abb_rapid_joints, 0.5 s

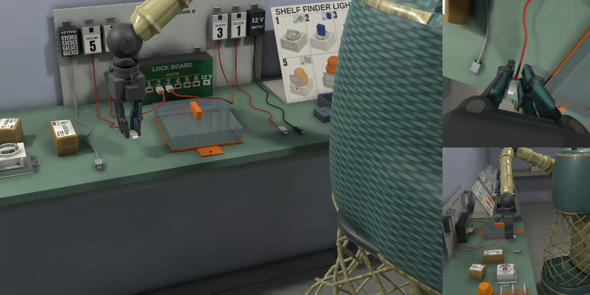R joints 116 -10 48 84 129 52 82, 696 260 74, 1 0 -100, -20 -98 0, 17. Torso joints 631. Camera -577 1006 780, 68 -56 -46, -63 -77 1
MoveAbsJ [116.3,-10.3,47.9,84.3,128.7,52.0,82.2], vmax, fine, tool0;
g_MoveTo 16.8;
Set_torso [631.4];

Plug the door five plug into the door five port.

MoveAbsJ [114.9,2.6,55.8,88.2,119.9,61.0,30.2], vmax, fine, tool0;
g_MoveTo 0.0;
